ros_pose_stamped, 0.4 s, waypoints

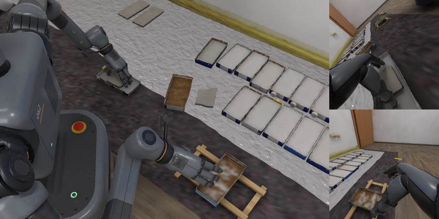R 522 -43 226, 50 33 -80, 66 -75 10, 96, tips 17 -13 122, 29 106 123, 6 107 125, -18 107 121. L 256 562 27, 1 -1 -100, -75 66 -2, 96, tips 17 13 122, 29 -104 124, 6 -107 124, -13 -40 67. Camera 353 -541 1095, 7 64 -77, 99 -11 0
right_pose: {position: {x: 0.5219, y: -0.0430, z: 0.2256}, orientation: {x: -0.883, y: -0.349, z: -0.309, w: 0.066}}
right_gripper: {position: 0.0960}
right_thumb: {thumb_x: 0.0166, thumb_y: -0.0129, thumb_z: 0.1218}
right_index: {index_x: 0.0290, index_y: 0.1059, index_z: 0.1234}
right_middle: {middle_x: 0.0056, middle_y: 0.1073, middle_z: 0.1248}
right_ring: {ring_x: -0.0180, ring_y: 0.1071, ring_z: 0.1213}
left_pose: {position: {x: 0.2559, y: 0.5616, z: 0.0268}, orientation: {x: -0.411, y: 0.912, z: -0.007, w: 0.004}}
left_gripper: {position: 0.0960}
left_thumb: {thumb_x: 0.0172, thumb_y: 0.0133, thumb_z: 0.1217}
left_index: {index_x: 0.0289, index_y: -0.1042, index_z: 0.1241}
left_middle: {middle_x: 0.0056, middle_y: -0.1072, middle_z: 0.1245}
left_ring: {ring_x: -0.0131, ring_y: -0.0404, ring_z: 0.0667}

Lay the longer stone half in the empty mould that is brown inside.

right_pose: {position: {x: 0.5220, y: -0.0431, z: 0.2259}, orientation: {x: -0.882, y: -0.349, z: -0.309, w: 0.066}}
right_thumb: {thumb_x: 0.0167, thumb_y: -0.0132, thumb_z: 0.1224}
right_index: {index_x: 0.0292, index_y: 0.1061, index_z: 0.1240}
right_middle: {middle_x: 0.0056, middle_y: 0.1072, middle_z: 0.1248}
right_ring: {ring_x: -0.0177, ring_y: 0.1071, ring_z: 0.1213}
left_pose: {position: {x: 0.2598, y: 0.5611, z: 0.0747}, orientation: {x: -0.419, y: 0.908, z: -0.008, w: 0.008}}
left_thumb: {thumb_x: 0.0170, thumb_y: 0.0134, thumb_z: 0.1222}
left_index: {index_x: 0.0295, index_y: -0.1062, index_z: 0.1239}
left_middle: {middle_x: 0.0056, middle_y: -0.1070, middle_z: 0.1245}
left_ring: {ring_x: -0.0132, ring_y: -0.0398, ring_z: 0.0661}
